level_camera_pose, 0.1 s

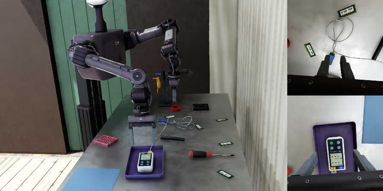R -45 605 1212, -1 98 -19, -100 0 7, 84. L 137 573 1671, -1 100 0, -18 0 -98, 24. Base. Camera 1585, -2 31 95, 100 7 0
R489651553499598481400500507084 L534643668499600500482500402024 B500500500

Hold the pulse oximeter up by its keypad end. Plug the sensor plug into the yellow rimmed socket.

L534643668498600500482500402024
